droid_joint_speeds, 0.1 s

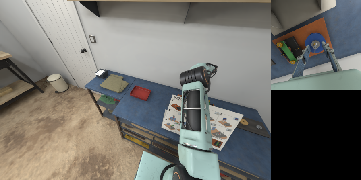R joints -12 66 -47 59 45 71 159, 674 -100 930, 0 0 -100, 15 99 0, 50. Torso joints 406. Base. Camera -5 165 1544, 65 26 -71, 37 -93 0

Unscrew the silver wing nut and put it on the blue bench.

[0.00, 0.01, 0.00, -0.01, 0.00, 0.00, 0.01, 0.64, 0.000, 0.000, 0.000, 0.00]
